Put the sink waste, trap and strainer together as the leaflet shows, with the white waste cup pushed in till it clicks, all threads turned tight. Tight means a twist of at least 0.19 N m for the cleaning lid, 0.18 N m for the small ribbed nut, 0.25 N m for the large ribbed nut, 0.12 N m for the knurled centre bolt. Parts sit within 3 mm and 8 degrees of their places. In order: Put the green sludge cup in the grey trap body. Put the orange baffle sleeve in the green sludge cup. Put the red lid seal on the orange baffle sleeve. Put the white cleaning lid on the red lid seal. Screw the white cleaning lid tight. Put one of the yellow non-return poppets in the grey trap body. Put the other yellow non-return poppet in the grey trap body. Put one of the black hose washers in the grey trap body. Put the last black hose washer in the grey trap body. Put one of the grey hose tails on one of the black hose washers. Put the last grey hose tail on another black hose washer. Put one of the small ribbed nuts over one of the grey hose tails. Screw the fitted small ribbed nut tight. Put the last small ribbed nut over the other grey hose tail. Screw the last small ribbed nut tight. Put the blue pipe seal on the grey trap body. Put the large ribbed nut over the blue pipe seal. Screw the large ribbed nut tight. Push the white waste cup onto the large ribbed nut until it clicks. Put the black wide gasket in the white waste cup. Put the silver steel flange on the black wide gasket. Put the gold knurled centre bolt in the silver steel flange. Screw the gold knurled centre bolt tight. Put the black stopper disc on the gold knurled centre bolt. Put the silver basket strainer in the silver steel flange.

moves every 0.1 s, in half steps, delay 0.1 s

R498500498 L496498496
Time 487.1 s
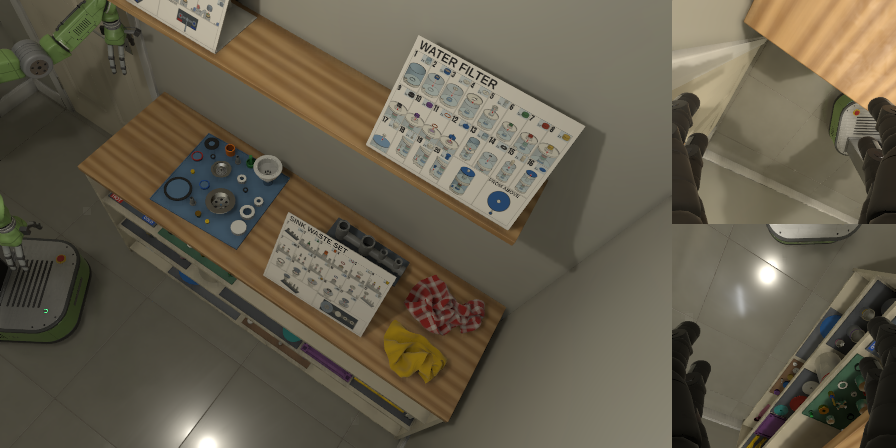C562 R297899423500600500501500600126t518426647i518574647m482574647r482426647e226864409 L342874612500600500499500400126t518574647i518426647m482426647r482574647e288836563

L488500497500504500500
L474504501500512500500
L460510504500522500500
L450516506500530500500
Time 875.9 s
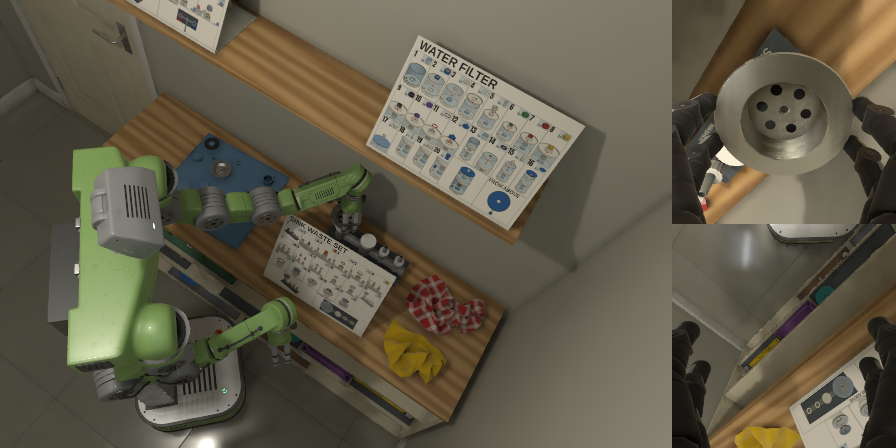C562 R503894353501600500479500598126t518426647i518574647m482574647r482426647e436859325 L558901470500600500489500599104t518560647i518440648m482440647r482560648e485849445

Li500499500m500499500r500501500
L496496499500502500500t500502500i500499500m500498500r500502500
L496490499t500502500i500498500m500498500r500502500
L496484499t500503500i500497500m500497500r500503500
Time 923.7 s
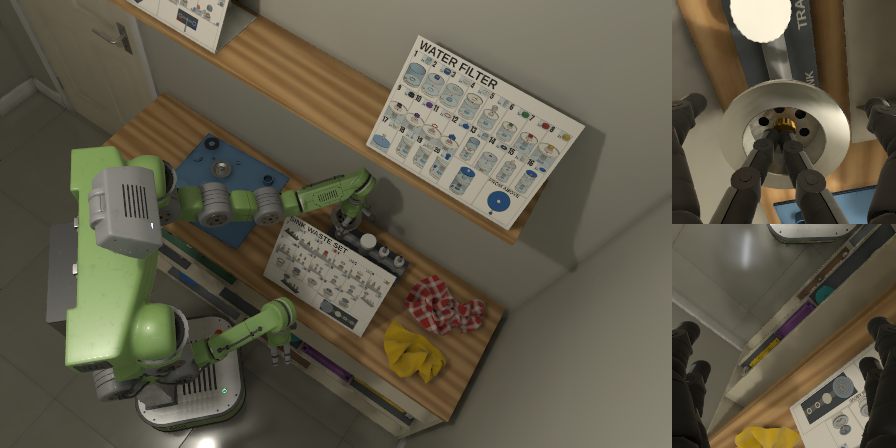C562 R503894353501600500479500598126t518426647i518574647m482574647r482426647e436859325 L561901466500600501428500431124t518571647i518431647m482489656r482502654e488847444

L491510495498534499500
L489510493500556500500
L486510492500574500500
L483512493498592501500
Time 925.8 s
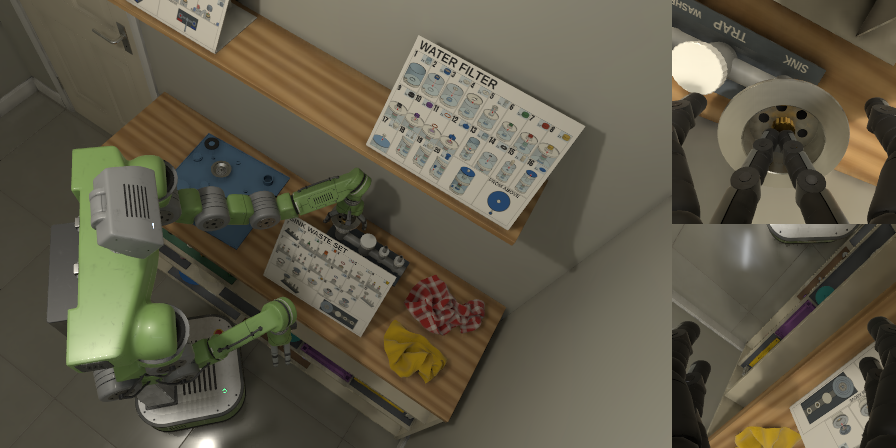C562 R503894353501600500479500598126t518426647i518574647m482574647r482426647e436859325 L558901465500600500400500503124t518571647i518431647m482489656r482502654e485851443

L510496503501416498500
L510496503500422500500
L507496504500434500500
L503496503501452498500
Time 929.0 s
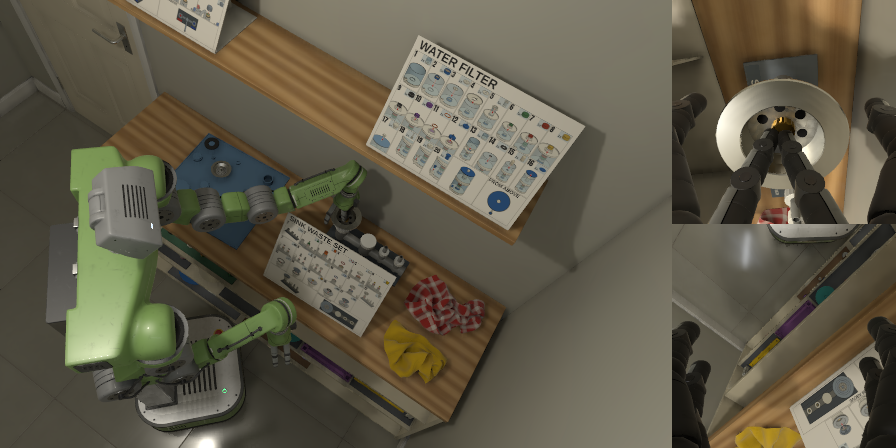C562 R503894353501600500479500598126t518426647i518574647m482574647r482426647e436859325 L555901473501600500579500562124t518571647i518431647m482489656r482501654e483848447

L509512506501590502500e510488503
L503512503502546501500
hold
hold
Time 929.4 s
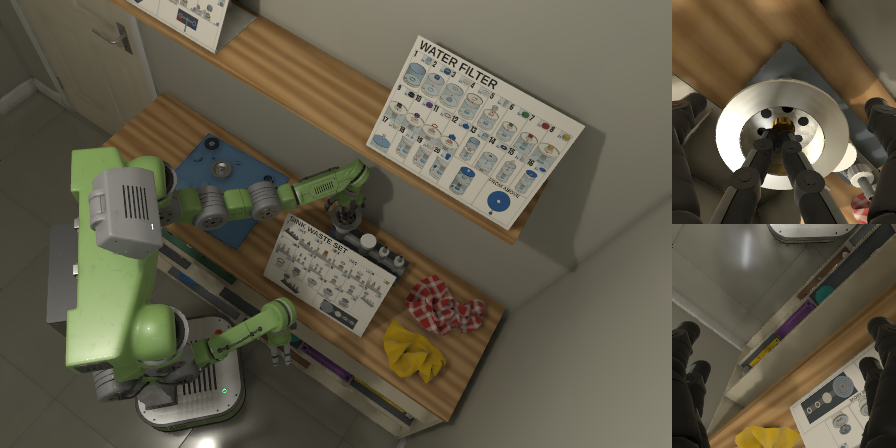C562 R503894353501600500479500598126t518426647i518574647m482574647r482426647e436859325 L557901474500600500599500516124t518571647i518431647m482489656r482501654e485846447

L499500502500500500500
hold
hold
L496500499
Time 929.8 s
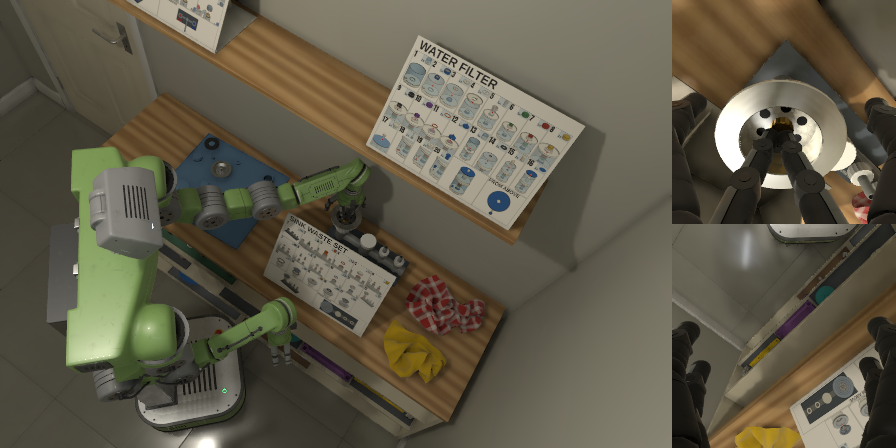C562 R503894353500600500479500598126t518426647i518574647m482574647r482426647e436859325 L558901475500600499599500517124t518571647i518431647m482489656r482501654e485845448

hold
L495500496502496501500
L493500496502482501500
L489500495502464501500
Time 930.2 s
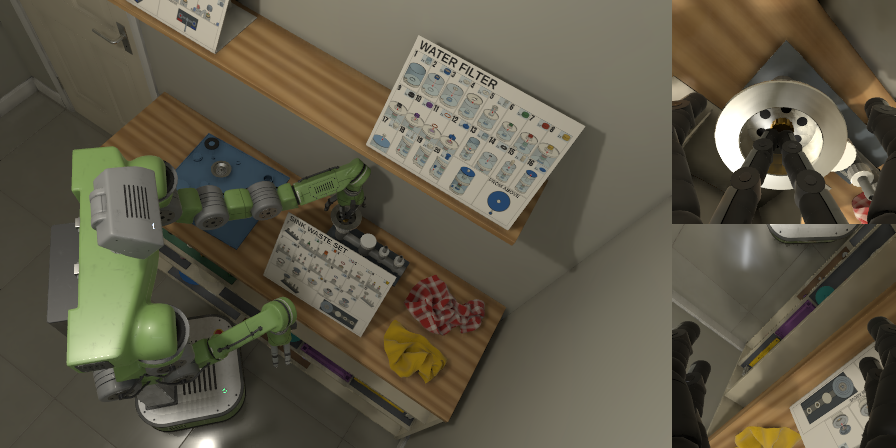C562 R503894353501600500479500598126t518426647i518574647m482574647r482426647e436859325 L557901474500600500598500519124t518571647i518431647m482489656r482502654e485846447

L487500494502446501500
L485500494500430500500
L484500491500414500500
L485500488500402500500
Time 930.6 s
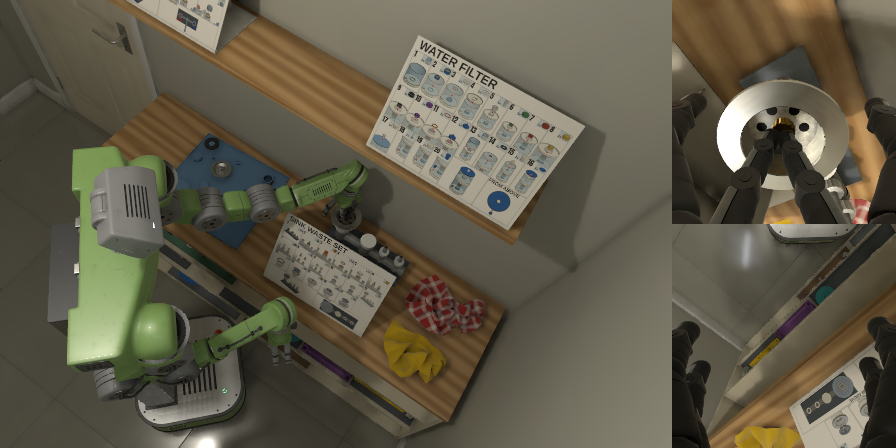C562 R503894353501600500479500598126t518426647i518574647m482574647r482426647e436859325 L555901474500600500581500559124t518571647i518431647m482490656r482502654e483850446

L488500484500398500500
L490498483500398500500
L495498482500398500500
L497498481500400500500
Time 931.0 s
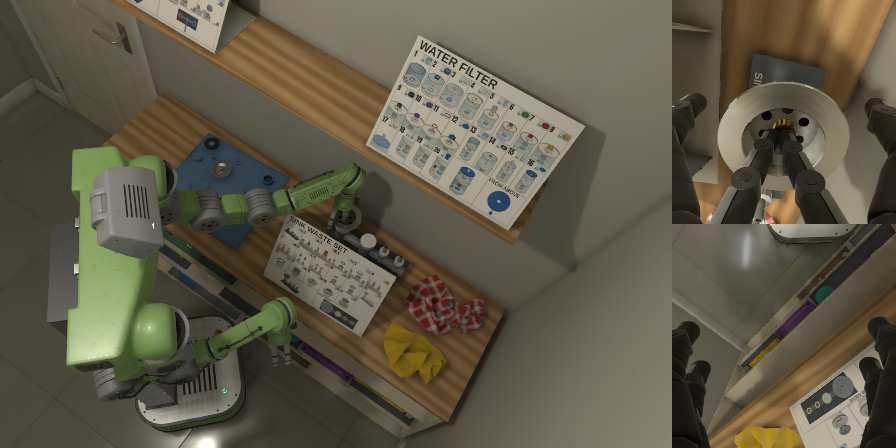C562 R503894353501600500479500598126t518426647i518574647m482574647r482426647e436859325 L553901471500600500519500598124t518571647i518431647m482489656r482502654e481854445

L501498482500398500500
L502498484500398500500
L506496485500398500500
L508498486500398500500
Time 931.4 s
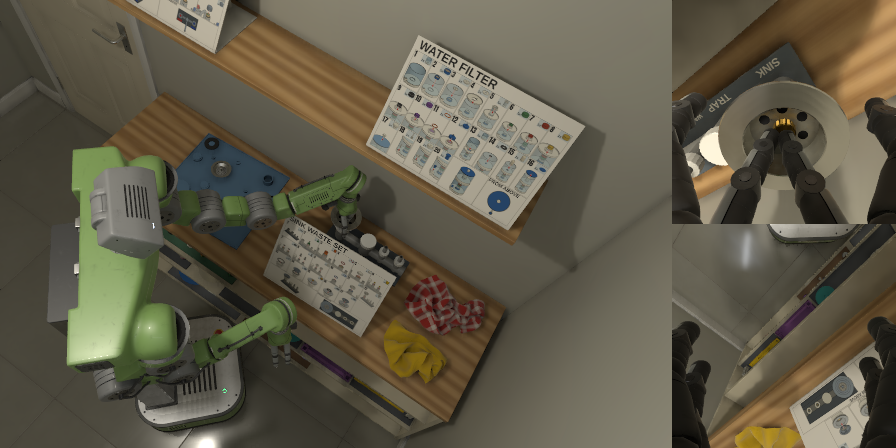C562 R503894353501600500479500598126t518426647i518574647m482574647r482426647e436859325 L554901467500600500447500585124t518571647i518431647m482489656r482502654e482854443

L511498489500400500500
L513498491500400500500
L512496495501398498500
L513496497501398498500
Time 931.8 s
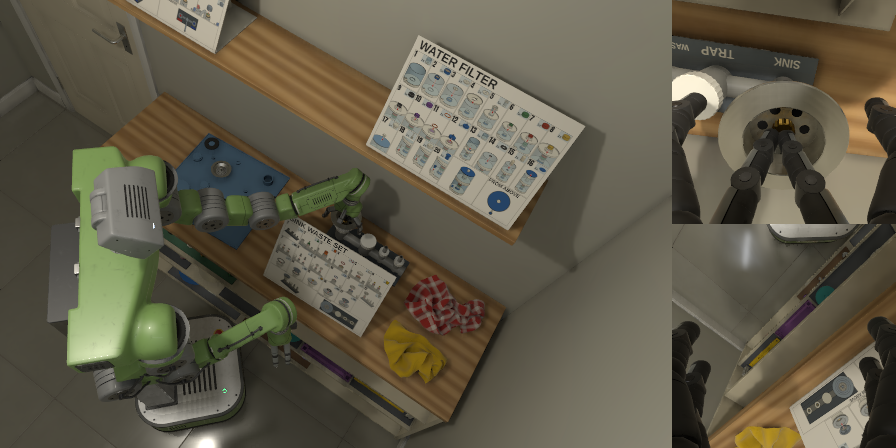C562 R503894353501600500479500598126t518426647i518574647m482574647r482426647e436859325 L557901465499600500403499526124t518571647i518431647m482489656r482502654e485852442

L514496502501398498500
L512496503501402498500
L509498506501414498500
L507498506499432498500
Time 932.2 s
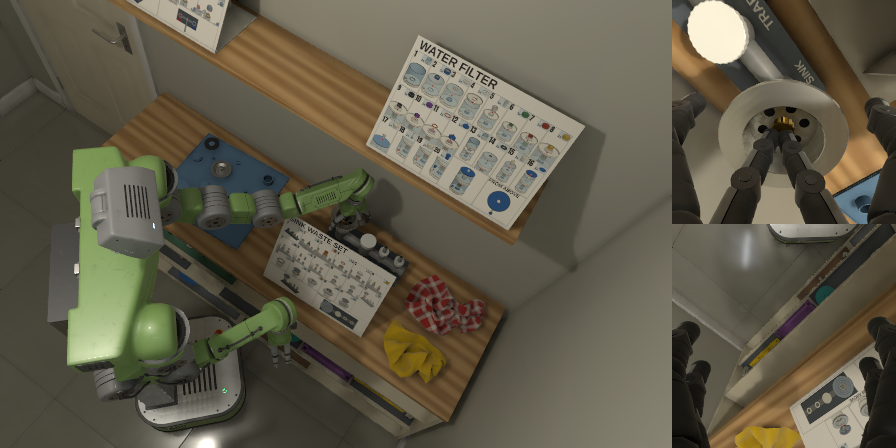C562 R503894353501600500479500598126t518426647i518574647m482574647r482426647e436859325 L560901465499600500411499455124t518571647i518431647m482489656r482502654e487849443

L503498505501452498500
L499500502500470500500
L498510499
L496516499
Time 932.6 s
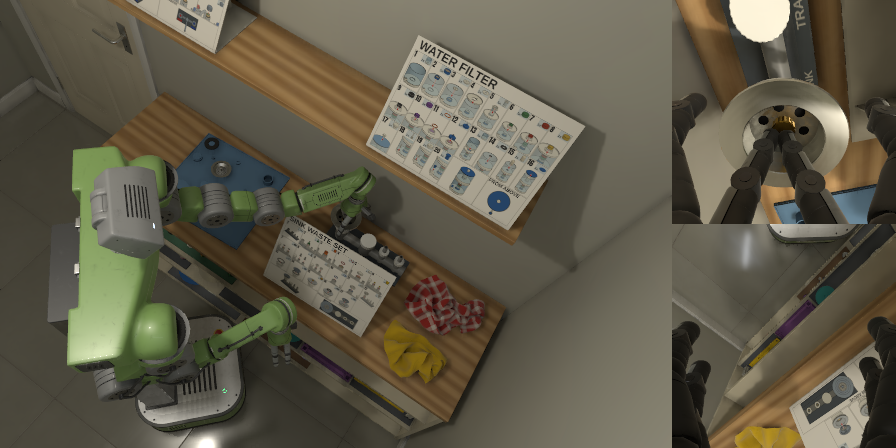C562 R503894353501600500479500598126t518426647i518574647m482574647r482426647e436859325 L561901466500600499429499429124t518571647i518431647m482489656r482502654e488847444

L496514499501500498500
hold
hold
L495514496499518502500
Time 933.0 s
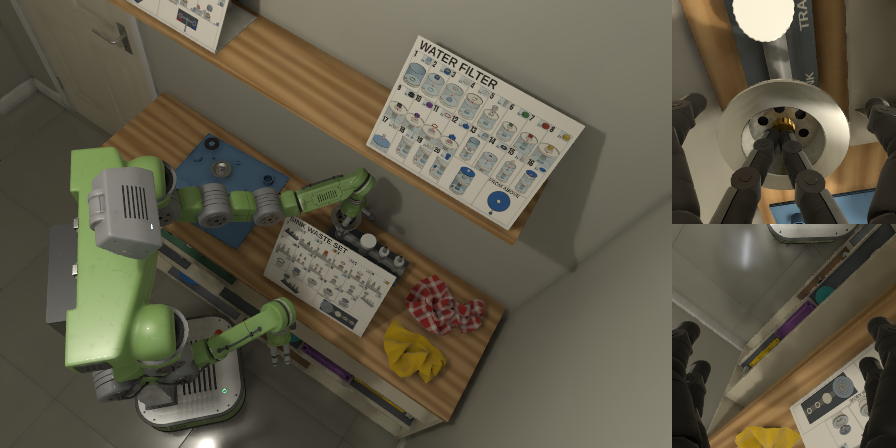C562 R502894353501600500479500598126t518426647i518574647m482574647r482426647e436859325 L561901467501600500430501429124t518571647i518431647m482490656r482502654e488848444

L493514494499536502500
L489514493498556501500
L486514492498574501500
L483514493498590499500
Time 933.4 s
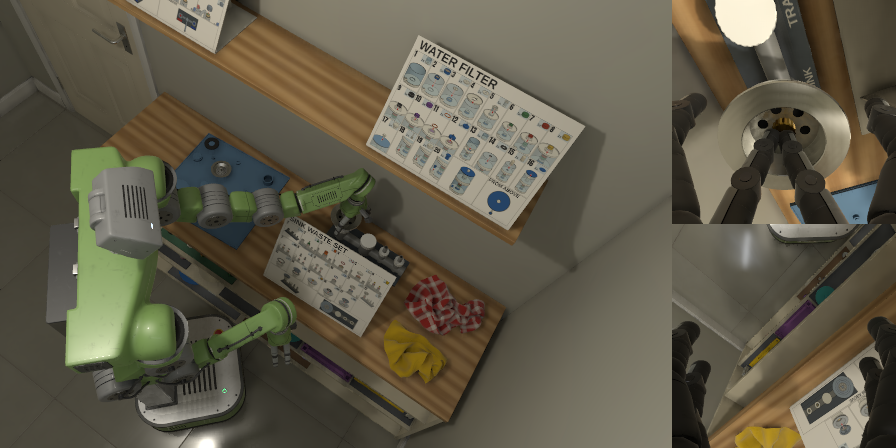C562 R503894353501600500479500598126t518426647i518574647m482574647r482426647e436859325 L560901466500600500415500447124t518571647i518431647m482490656r482502654e487848443

L481514495498602501500
L478514498498608501500
L481512503498602501500
L487502503498566501500
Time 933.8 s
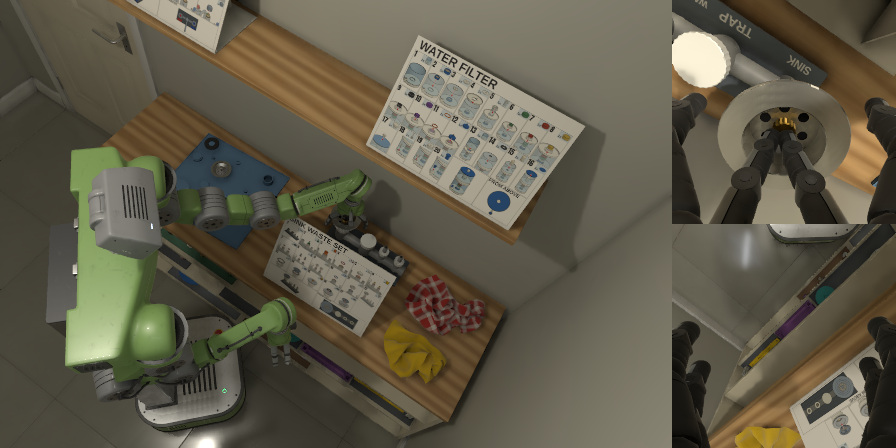C562 R502894353501600500479500598126t518426647i518574647m482574647r482426647e436859325 L557901465500600501401500514124t518571647i518431647m482490656r482502654e485852443

L492494500498526501500
L496492499
hold
hold
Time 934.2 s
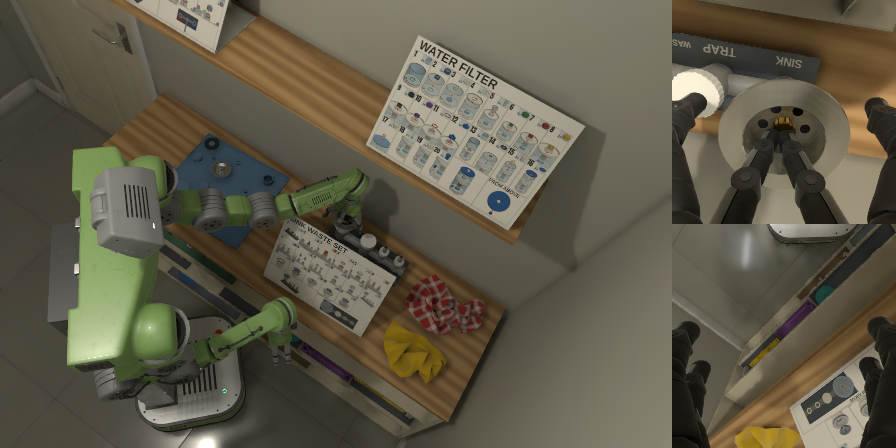C562 R503894353500600500479500598126t518426647i518574647m482574647r482426647e436859325 L556901466500600499409500542124t518571647i518431647m482489656r482502654e483853443

hold
hold
hold
L501498498500486500500
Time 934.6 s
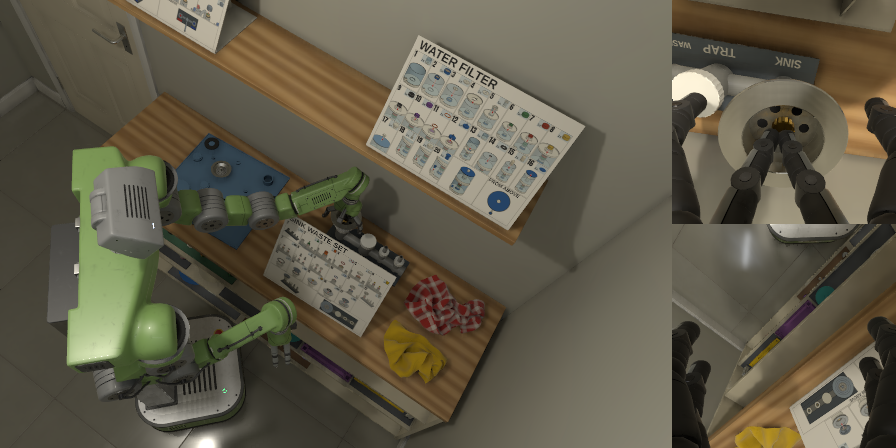C562 R503894353501600500479500598126t518426647i518574647m482574647r482426647e436859325 L556900466500600499409500542124t518571647i518431647m482489656r482502654e483853443

L504498499502472501500
L505498497502456501500
L505498495500440500500
L509498496501426498500
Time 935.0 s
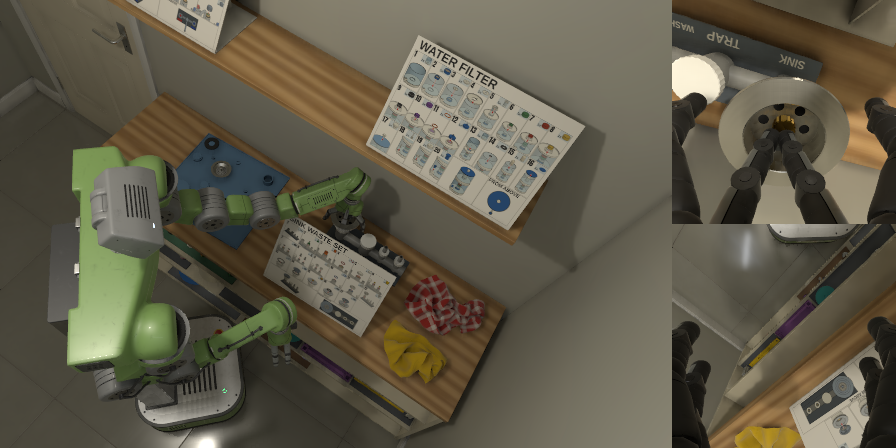C562 R503894353501600500479500598126t518426647i518574647m482574647r482426647e436859325 L557901465500600500402500518124t518571647i518431647m482489656r482502654e485852443

L510498501501420498500
L510496503500424500500
L505498504500436500500
L502498501501454498500
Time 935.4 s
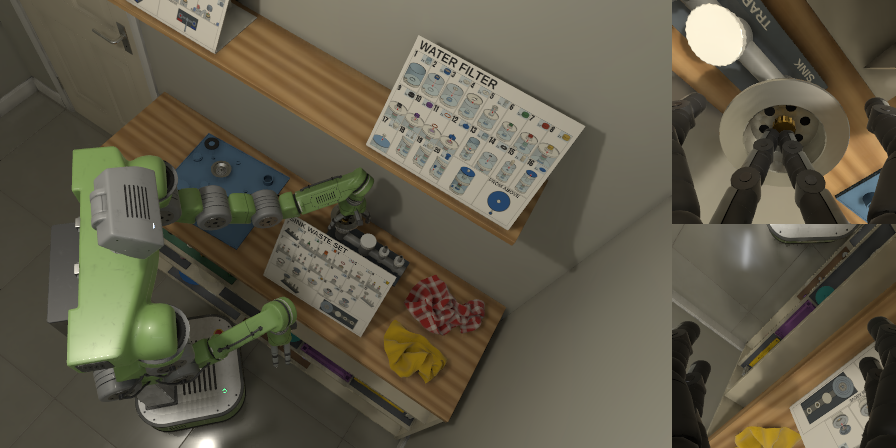C562 R503894353501600500479500598126t518426647i518574647m482574647r482426647e436859325 L560900466499600500407499463124t518571647i518431647m482489656r482502654e487849443

L501498502501472498500
L500508500500486500500
L496516499500496500500
L497512497
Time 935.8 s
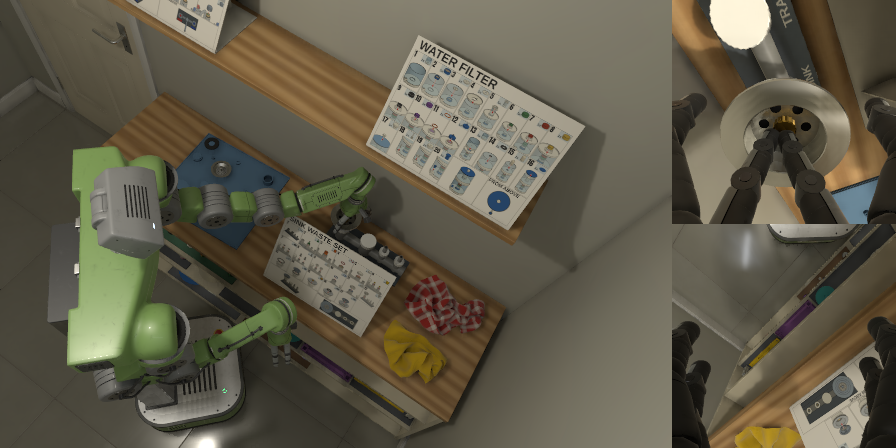C562 R503894353501600500479500598126t518426647i518574647m482574647r482426647e436859325 L560901466500600500415500447124t518571647i518431647m482490656r482502654e487849443

hold
hold
Lr500499500
L496510499498504499500
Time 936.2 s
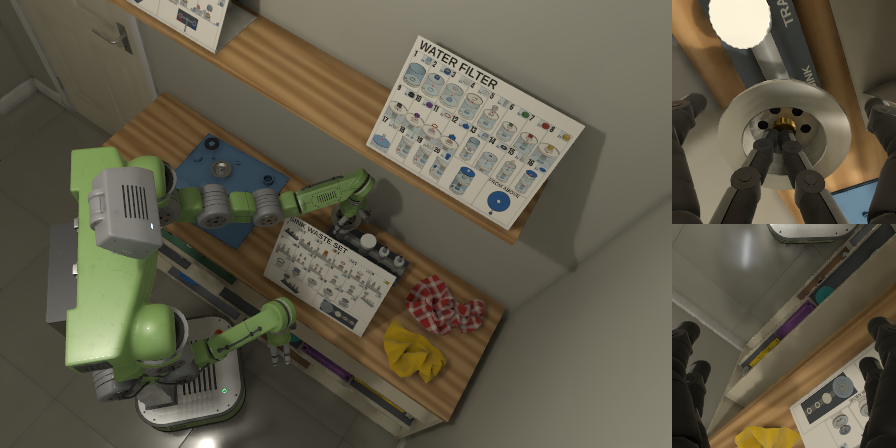C562 R502894353501600500479500598126t518426647i518574647m482574647r482426647e436859325 L560901466500600501415500447124t518571647i518431647m482489656r482502654e487848443

L494512498498516499500
L493512496498534501500r500497499
L489512495499554502500r500497499
L485512494500568500500
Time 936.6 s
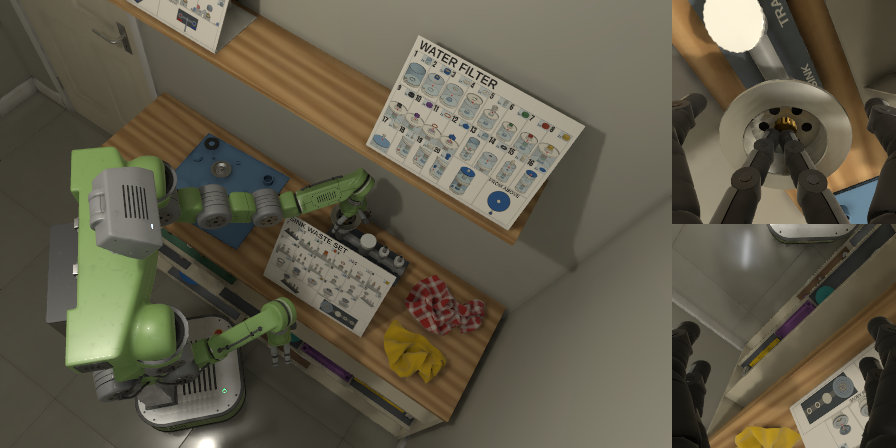C562 R502894353501600500479500598126t518426647i518574647m482574647r482426647e436859325 L560901466500600500410500457124t518571647i518431647m482490656r482503654e487849443

L486512496498550499500
L492512500498522501500
hold
hold
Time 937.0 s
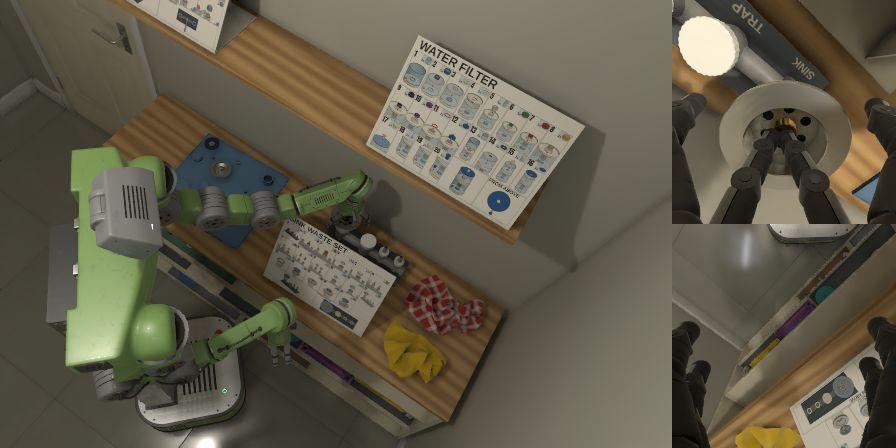C562 R503894353501600500479500598126t518426647i518574647m482574647r482426647e436859325 L559901465500600501401500488124t518571647i518431647m482489656r482502654e486851443

L499500502500500500500
hold
hold
hold
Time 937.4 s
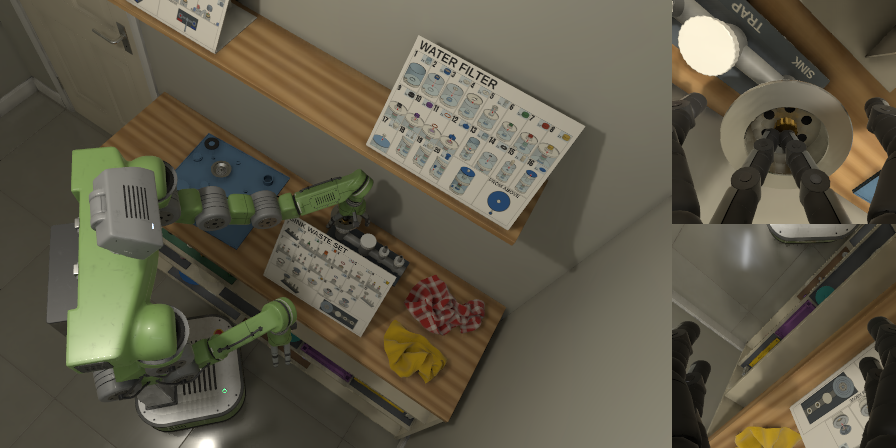C562 R503894353500600500479500598126t518426647i518574647m482574647r482426647e436859325 L559901465500600501401500488124t518571647i518431647m482490656r482504655e486851443

hold
L494500500
L492500500498500499500
L494498500
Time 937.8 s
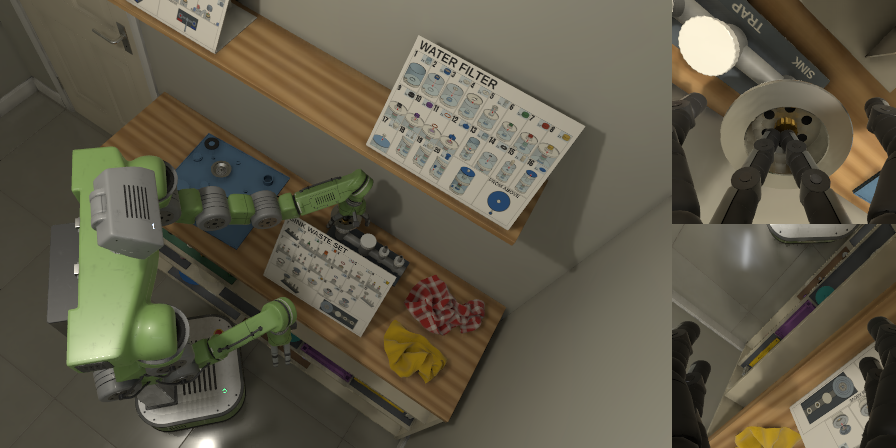C562 R503894353501600500479500598126t518426647i518574647m482574647r482426647e436859325 L559901465500600501401500489124t518571647i518431647m482490656r482503654e485851443

L494496498
L496496499
hold
hold
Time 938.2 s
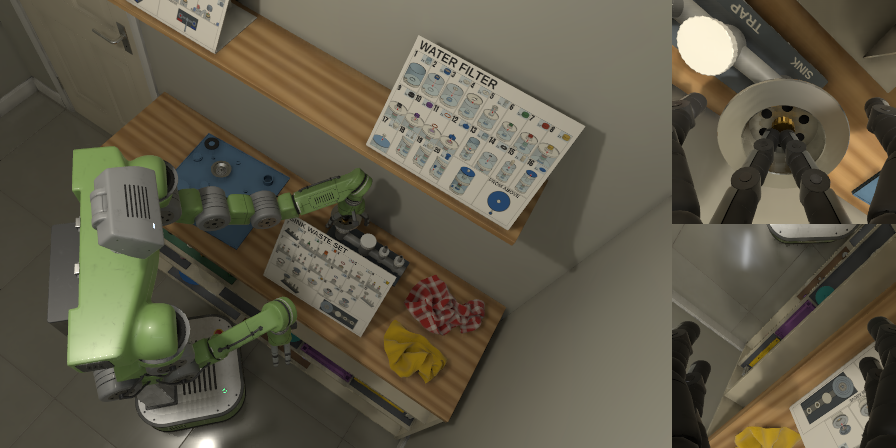C562 R503894353501600500479500598126t518426647i518574647m482574647r482426647e436859325 L558901465500600500401500488124t518571647i518431647m482490656r482503654e485851443

hold
L498496499500494500500
L500496500500488500500
L501496498500482500500
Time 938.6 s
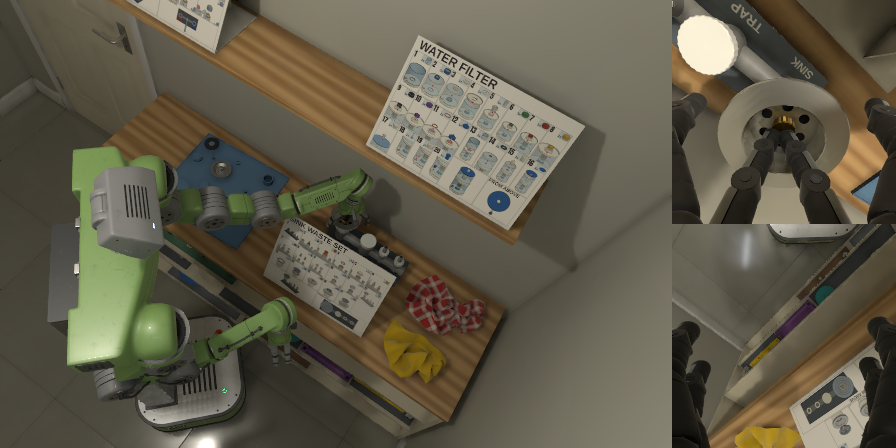C562 R503894353501600500479500598126t518426647i518574647m482574647r482426647e436859325 L558901465500600500401500486124t518571647i518431647m482490656r482503654e485851443

L501496498500480500500
L501496498500482500500
L500498500500484500500
L498508499
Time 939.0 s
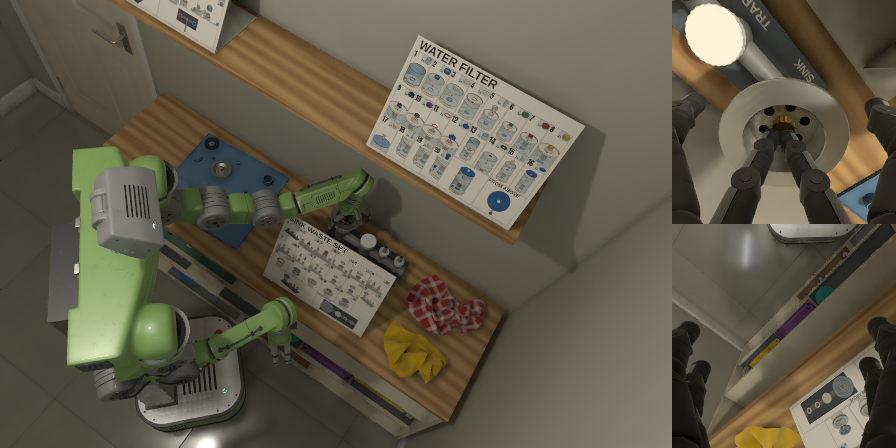C562 R503894353501600500479500598126t518426647i518574647m482574647r482426647e436859325 L559901465500600500403500474124t518571647i518431647m482490656r482503654e486850443

L496516499
L496512499501500498500
L496512499
hold
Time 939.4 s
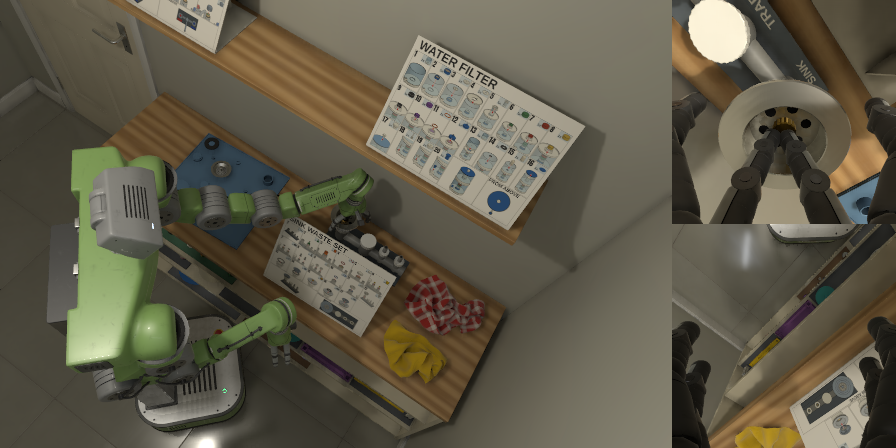C562 R502894353501600500479500598126t518426647i518574647m482574647r482426647e436859325 L559901465501600500405501470124t518571647i518431647m482490656r482503654e486850443

hold
L494512498499516502500
L490512497499536502500
L486512498498556501500
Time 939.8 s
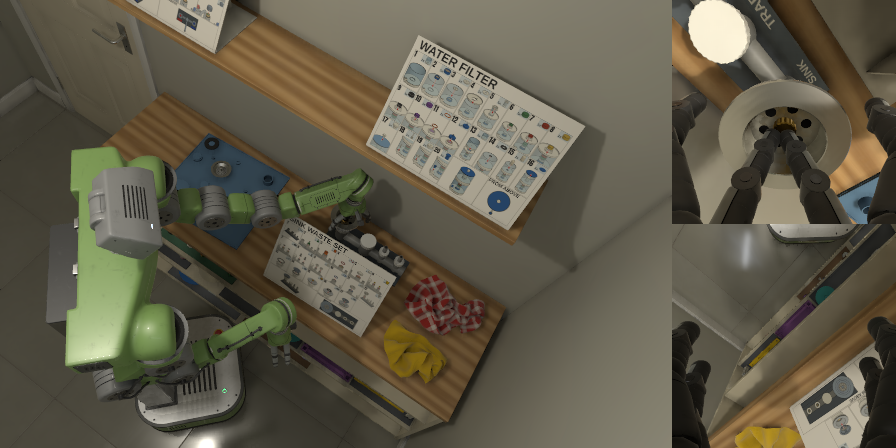C562 R503894353501600500479500598126t518426647i518574647m482574647r482426647e436859325 L559901465500600501403500477124t518571647i518431647m482490656r482503654e486851443

L484512498498574501500
L481512501498592501500
L479512502498604501500
L479512507498610501500
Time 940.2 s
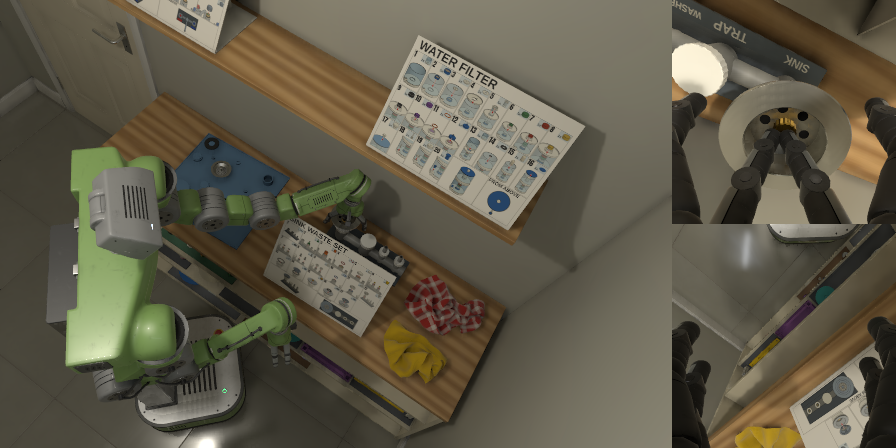C562 R503894353501600500479500598126t518426647i518574647m482574647r482426647e436859325 L556901465500600500406500534124t518571647i518431647m482490656r482503654e483853443

L480512511499612502500
L484512514499612502500
L488512515499612502500
L491512516499610502500
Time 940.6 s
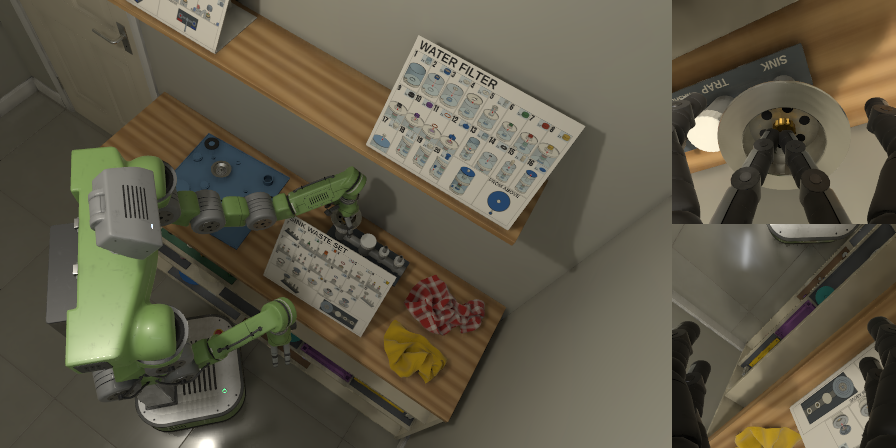C562 R502894353501600500479500598126t518426647i518574647m482574647r482426647e436859325 L554901467501600500450500587124t518571647i518431647m482490656r482502654e482854443

L495512517499610504500
L499512518499612504500
L503512518499612502500
L506512514499610502500m500505499r500499500
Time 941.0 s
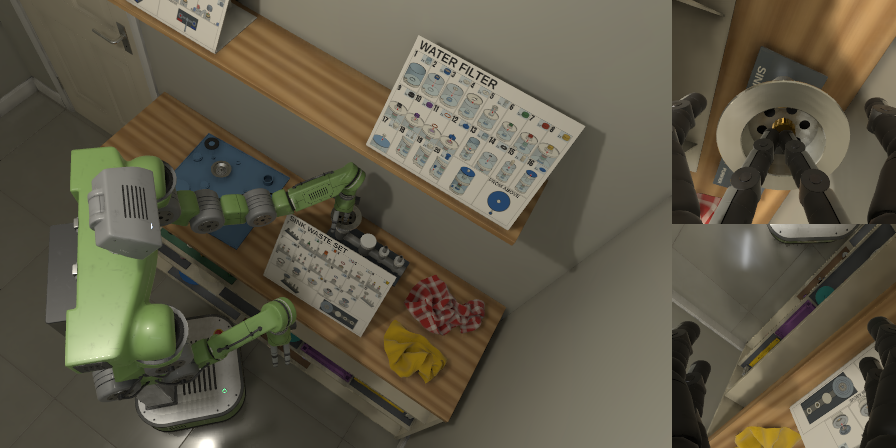C562 R502894353501600500479500598126t518426647i518574647m482574647r482426647e437859325 L554901472500600500538500593124t518571647i518431647m482489656r482502654e482851446

L509512513501610502500
L510512509502610501500m500506499
L513512506502612501500r500501500
L514512502501612502500m500505499r500499500
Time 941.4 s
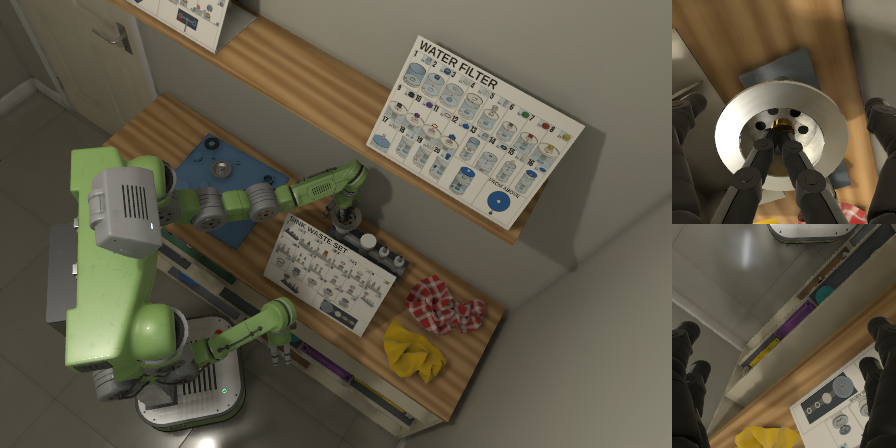C562 R503894353501600500479500598126t518426647i518574647m482574647r482426647e436859325 L556902474501600500593500537124t518571647i518431647m482489656r482501654e485845447

L515510500501610502500
L514510495500610500500
L511512491500608500500
L507512489500594500500
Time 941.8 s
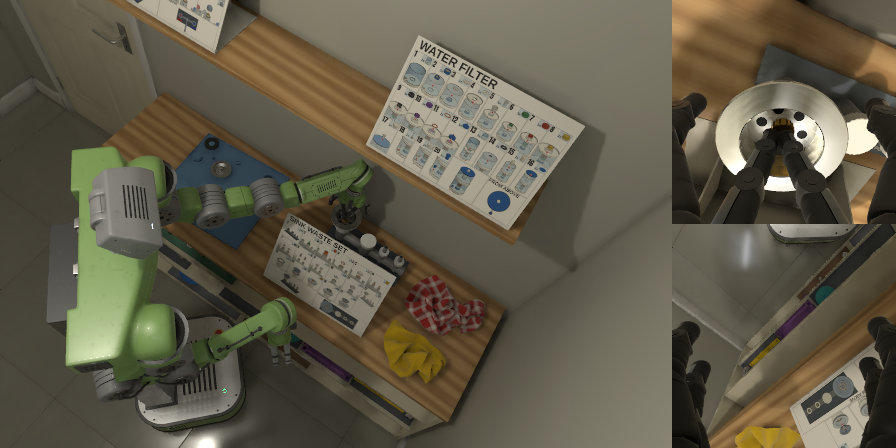C562 R503894353501600500479500598126t518426647i518574647m482574647r482426647e436859325 L560902474500600500591500458124t518571647i518431647m482489656r482501654e488839448

L503512488500574500500
L500520492500550500500
L498528493500530500500
L495536495502520501500
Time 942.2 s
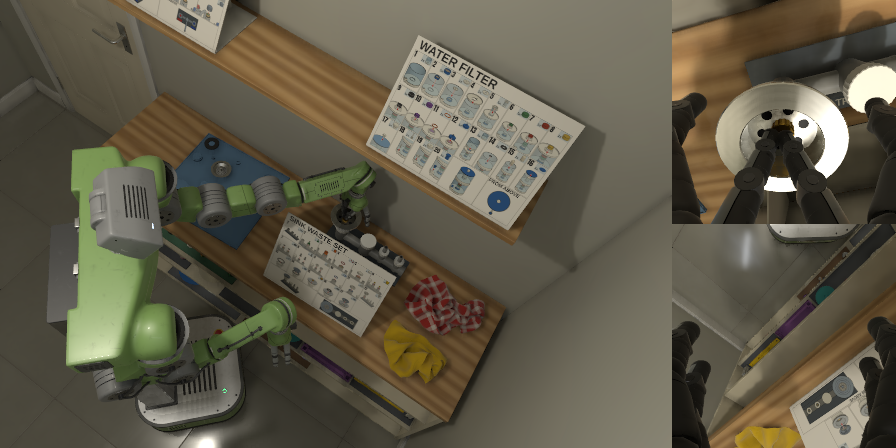C562 R502894353501600500479500598126t518426647i518574647m482574647r482426647e436859325 L562902473500600500562500422124t518571647i518431647m482489656r482501654e489836447

L495546496502518501500
L495552496499522502500
L495558496499526502500
L495558496499530502500
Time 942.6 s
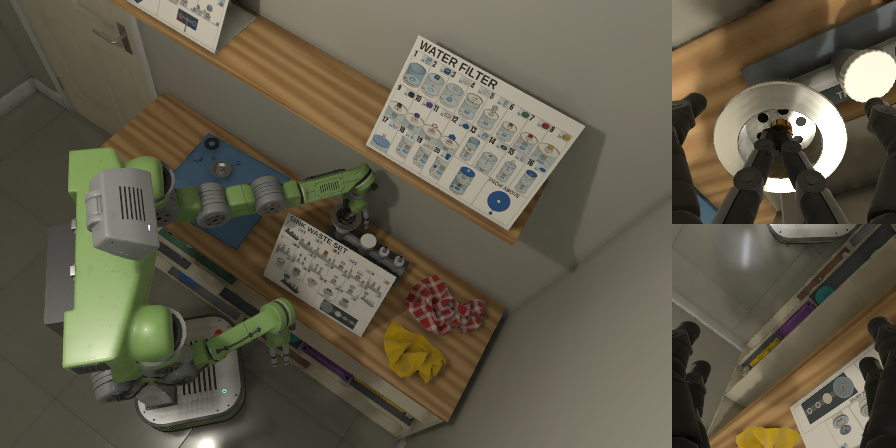C562 R502894352501600500479500598126t518426647i518574647m482574647r482426647e437859325 L562902472501600500550500414124t518571647i518431647m482488657r482499653e490835447

L494558498499534502500
L494558498499536502500
L495558496499538502500
L495558496500538500500
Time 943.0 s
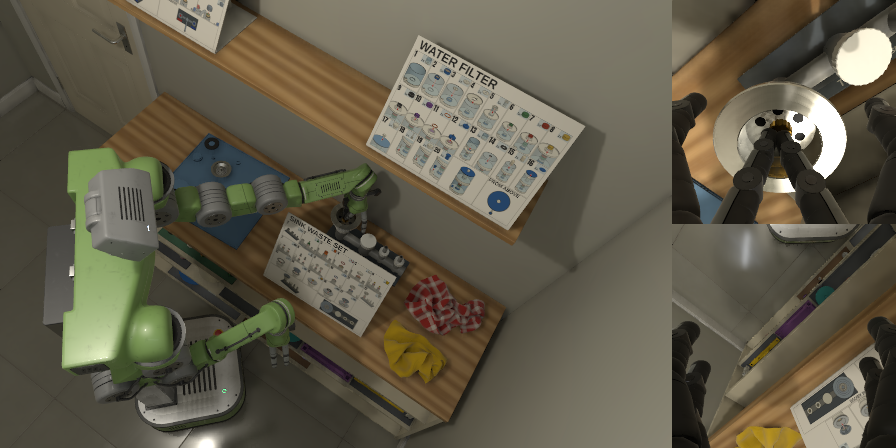C562 R502894352501600500479500598126t518426647i518574647m482574647r482426647e437859325 L563902470500600500529500404124t518571647i518431647m482487657r482499653e491833447

L494558498500538500500
L494558498500538500500
L492558498499536502500
L494558500499524502500
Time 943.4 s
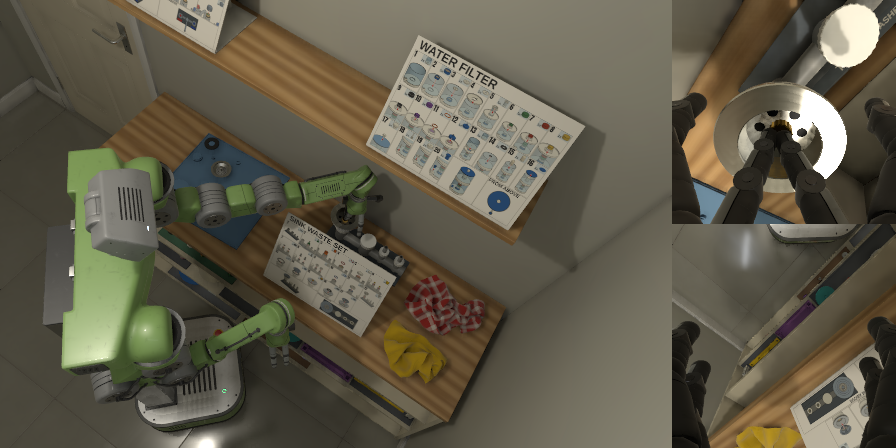C562 R502893352501600500479500598126t518426647i518574647m482574647r482426647e437859325 L563902469501600501503501400124t518571647i518431647m482487657r482499653e491833446

hold
L493558504498504499500
hold
hold
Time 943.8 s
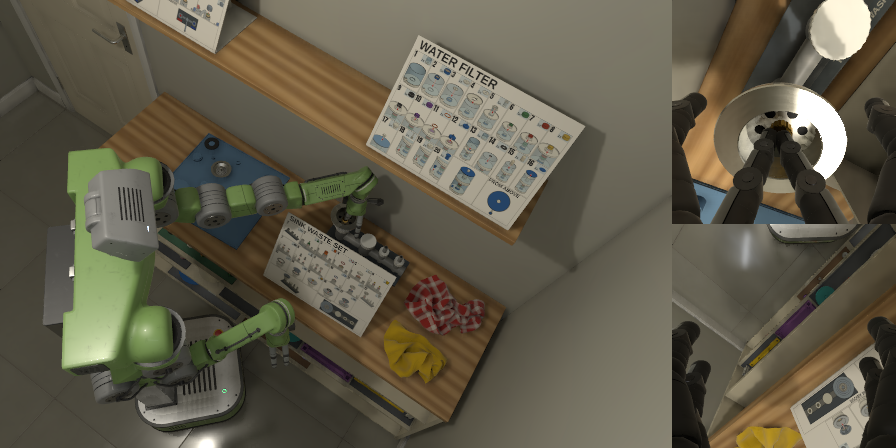C562 R502893352501600500479500598126t518426647i518574647m482574647r482426647e437859325 L563902469500600501496501400124t518571647i518431647m482488657r482499653e491833446

L493544504
L493528504
L493510504
L493492502
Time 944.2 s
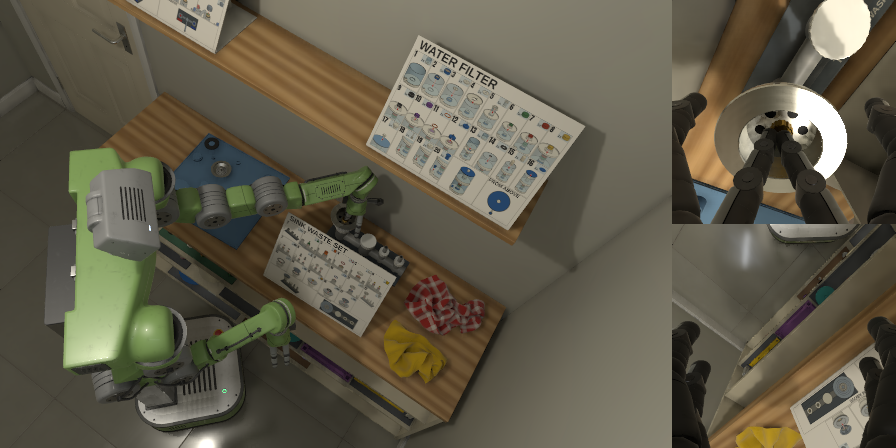C562 R503894353501600500479500598126t518426647i518574647m482574647r482426647e437859325 L563902469500600501496501400124t518571647i518431647m482488656r482500654e490834445

L492474500
L494460498
L495458496
L495474496
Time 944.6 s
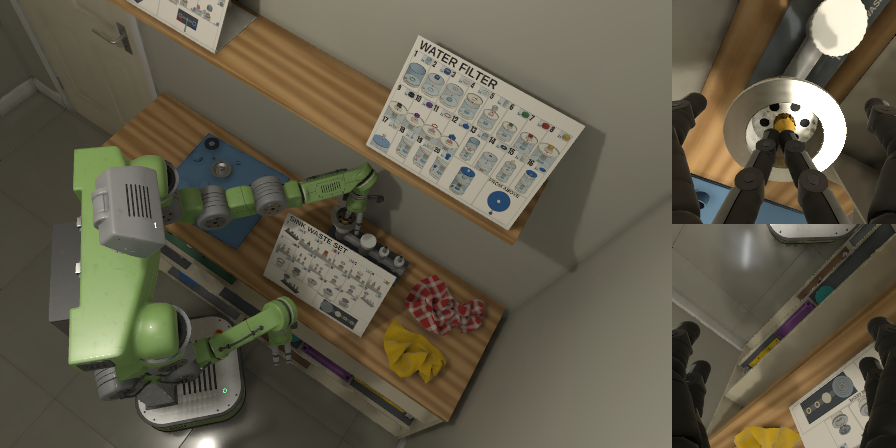C562 R503894354501600500479500598126t518426647i518574647m482574647r482426647e436859325 L562896470500600500496500400124t518571647i518431647m482490656r482503654e488833445

hold
hold
hold
Li500499500m500498501r500504501
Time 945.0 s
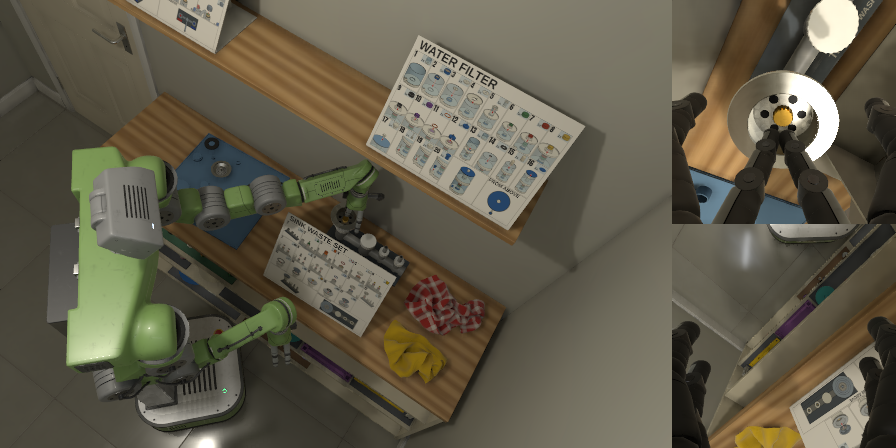C562 R503894353501600500479500598126t518426647i518574647m482574647r482426647e436859325 L562894469500600500495500400124t518571647i518431647m482490656r482503654e488832445

R496498499 Lt500502500i500498500m500478502r500525503
Li500496500m500458499r500547501
Li500496500m500442492r500562493
L496498499t500501500m500453489r500546492
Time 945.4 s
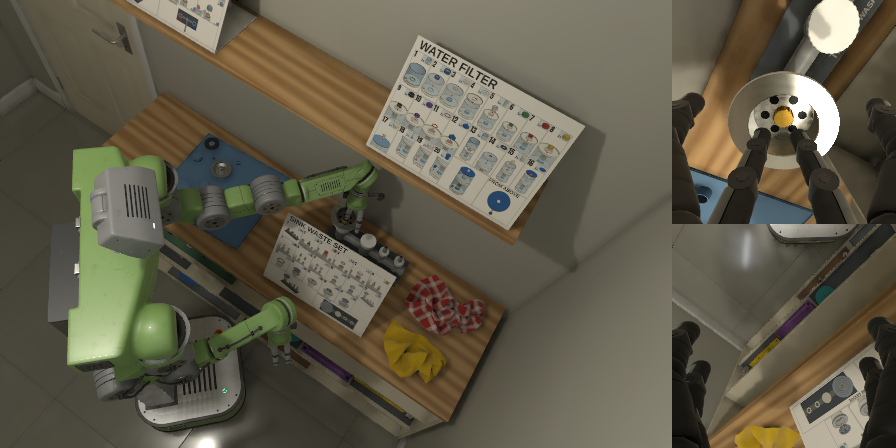C562 R503893353501600500479500598126t518426647i518574647m482574647r482426647e436859325 L562894469500600500495500400126t518573647i518428647m482465658r482531658e488832445

Lm500471490r500526493
Lt500501500m500487494r500516494
Lt500501500
Lt500501500r500507497
